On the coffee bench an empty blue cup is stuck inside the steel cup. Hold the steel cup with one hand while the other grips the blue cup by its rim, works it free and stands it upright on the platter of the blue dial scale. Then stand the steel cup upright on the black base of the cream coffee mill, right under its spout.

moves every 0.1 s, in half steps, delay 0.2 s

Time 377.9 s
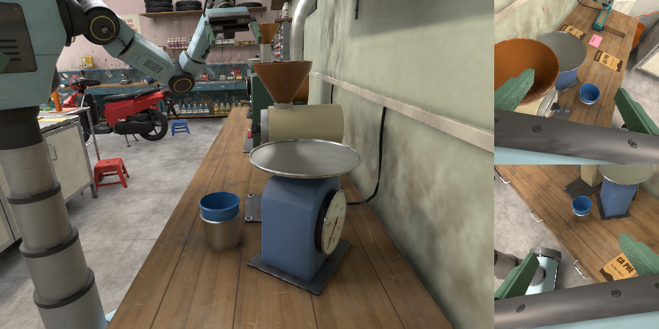C521 R419505348547566558583489445110e327503313 L494496456521556420403504477110e438519527

hold
R507508510502502499500 L493500495
R520518525505504497500 L481502485
R537532544511508494500 L465506473501502502500
R550544560513512491500 L454510461
R557552569515514490500 L450518452501504502500
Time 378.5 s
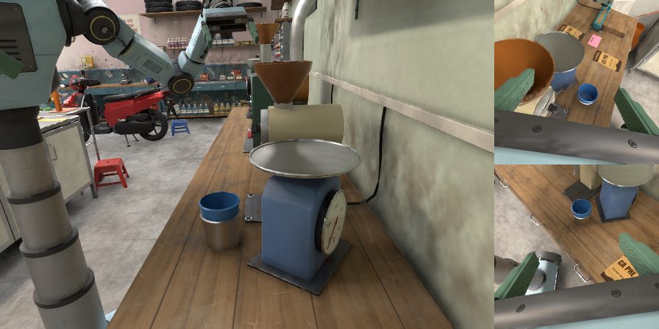C521 R425510355552562559580490441110e329507315 L489497452520557420403503478110e437520527

R559554573515516490500 L447528447503504501500
R562554574515516490500 L453540446503504501500
R562554574514516488500 L461552448502502504500
R562554574516516487500 L476562454502502504500
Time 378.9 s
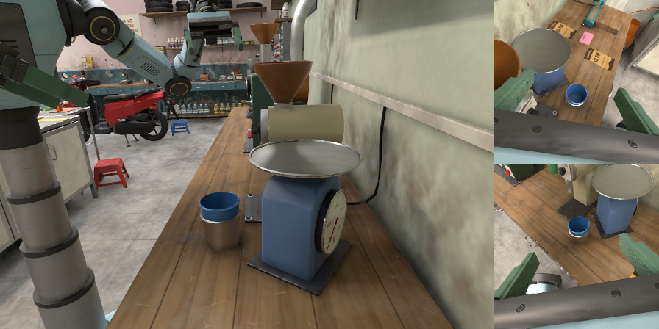C521 R436520368561552559573491432110e334518322 L479502442518558421402503480110e435523526

R562554574517516489500 L485568458501504502500
R562554574517516489500 L494574463501504502500e479514500
R561556572515516490500 L501576468501502502500
R560554570515514490500 L506572472501502502500
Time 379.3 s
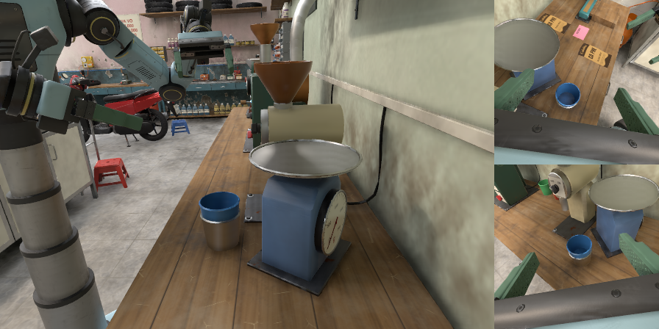C521 R450531384572540557564494423110e340530334 L476517432515559421402501482110e431526526

R559552568515514490500 L508568477503502501500
R550546560513514491500 L508556482503502501500
R537536544510510493500 L507542487501502502500
R522522524504506495500 L504524491
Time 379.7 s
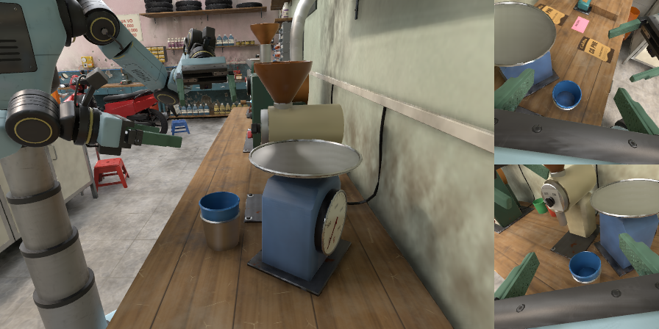C521 R462542399580529553556499417110e347539350 L477532427513561422401500483110e429529524

R509508509
L500502500
hold
hold
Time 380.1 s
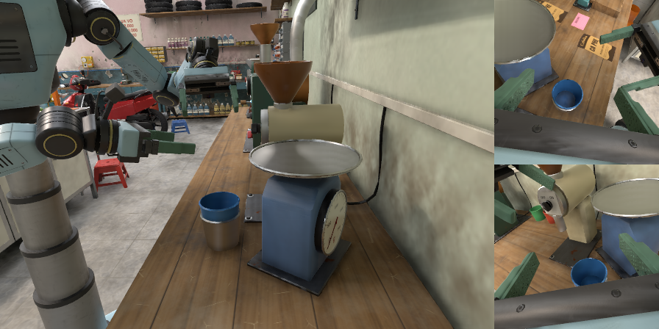C521 R465545402582526552554500416110e348541354 L477535426513561422401500484110e428530524

R500504500 L500502500
R500514500e499516503 L500512500e503512501
R500526500e499530503 L500526500e503526501
R500538500e498540501 L500538500e502538499
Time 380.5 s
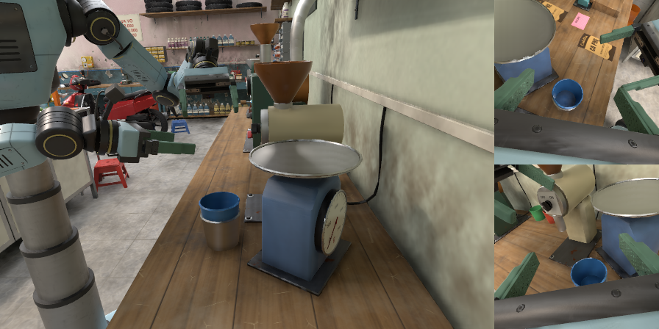C521 R465546402582526552554500416110e348542354 L477536426513561422401500484110e428531524

R500546500e498542501 L500546500e497542499
R500554500e498544501 L500552500e495546498
R500550500e498542501 L500550500e497544499
R500544500e500542500 L500544500e500542500
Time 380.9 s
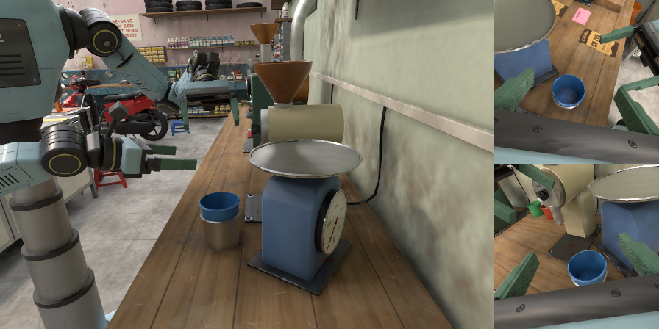C521 R465556402582526552553500416110e348551354 L477546426513561422401500484110e428540524

R500542500e500542500 L500542500e500542500
R500542500e500542500 L500542500e500542500
R500540500e500542500 L500542500e500542500
R500540500e500542500 L500540500e502542499
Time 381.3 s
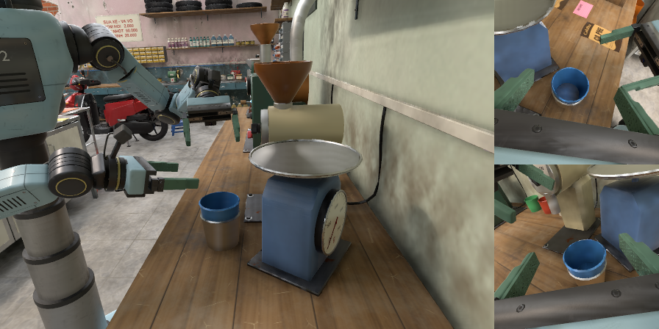C521 R465565402582526552554500416110e348560354 L477556426513561422401500484110e427549524

R500540500e500542500 L500540500e502542499
R500542500e500542500 L500540500e502542499
R500540500e500542500 L500540500e502540499
R500540500e500540500 L500540500e502540499
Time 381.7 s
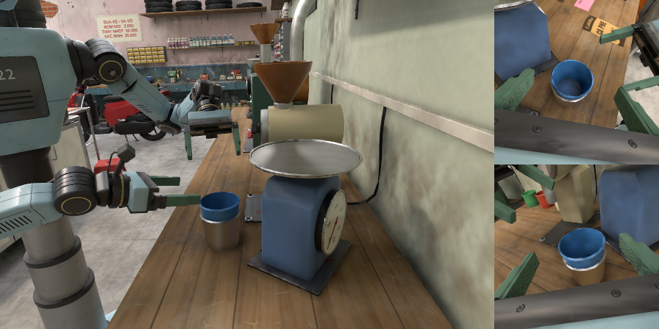C521 R465574402582526552554500416110e348570354 L477565426513561422401500484110e427558524

R500540500e500540500 L500540500e500540500
R500536500e502540499 L500536500e503540501
R500526500e501538497 L500526500e507536501
R500512500 L500514500e507520501
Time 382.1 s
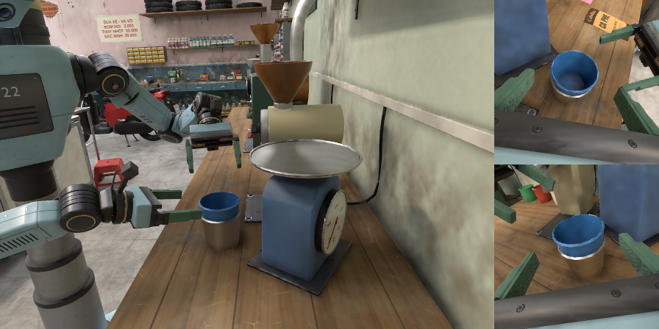C521 R465583402582526552554500416110e348578354 L477573426513561422401500484110e428567524

L500504500e503504501
R500500500 Le500498500
hold
hold
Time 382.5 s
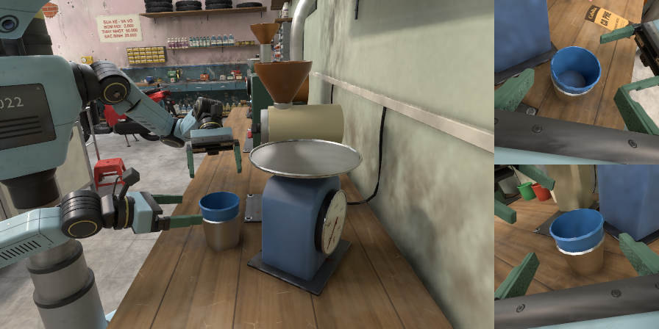C521 R465584402582526552554499416110e348581354 L477574426513561422401500484110e429569524

hold
Re502490487
Re506476469
Re508468460
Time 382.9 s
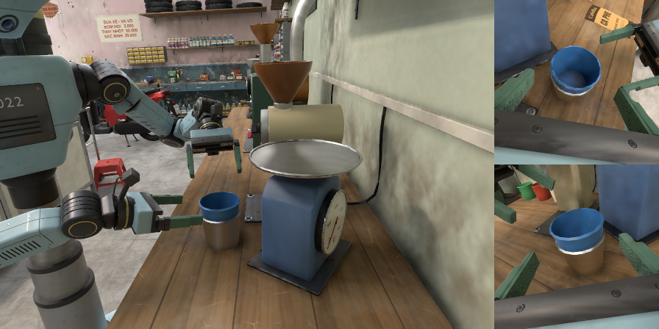C521 R465584402582526552554500416110e348580353 L477575426513561422401500484110e429569524

Re511468460
R505510502e513474473 L502506495
R512528505e515484494 L504516482
R523548513e524490510 L505530468
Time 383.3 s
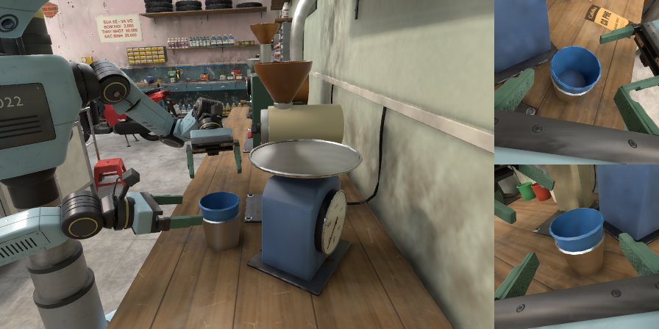C521 R465585402582526551553499415110e350574346 L477575425513561422401500484110e429570524

R533564519 L509542457
R540564524 L510542454
R549550524 L507536458
R549536524 L504528466
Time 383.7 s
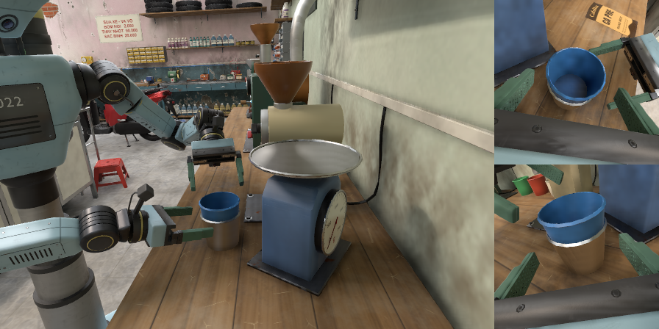C521 R472597406582526552554500416110e358571349 L479583417513561422401500484110e432572519

R540524524 L504522473
R531516520 L506518477
R527510517 L504518478
R524508515 L501514481
